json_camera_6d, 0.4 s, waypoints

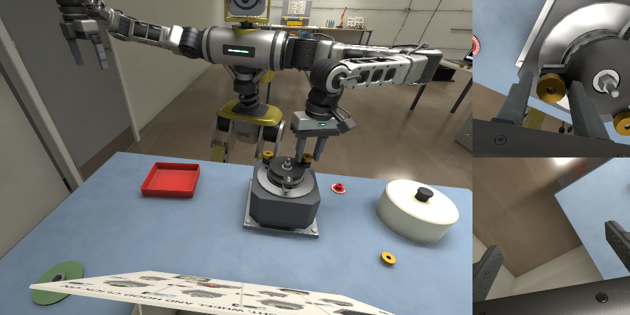R -473 -307 709, -2 82 57, 89 27 -36, 110. L 191 -3 582, -3 82 58, -99 6 -13, 39. Base. Camera 498, 2 -82 -57
{"right": {"position": [-0.473, -0.307, 0.709], "rotation": [0.449, -0.502, 0.740, 0.893, 0.274, -0.356], "gripper": 0.110}, "left": {"position": [0.191, -0.003, 0.582], "rotation": [0.143, 0.576, -0.805, -0.989, 0.060, -0.133], "gripper": 0.039}, "base": [0.000, 0.000, 0.000]}

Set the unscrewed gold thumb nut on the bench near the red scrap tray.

{"right": {"position": [-0.473, -0.307, 0.709], "rotation": [0.448, -0.502, 0.740, 0.893, 0.274, -0.356], "gripper": 0.110}, "left": {"position": [0.190, -0.003, 0.582], "rotation": [-0.052, 0.575, -0.816, -0.998, -0.055, 0.025], "gripper": 0.019}, "base": [0.000, 0.000, 0.000]}
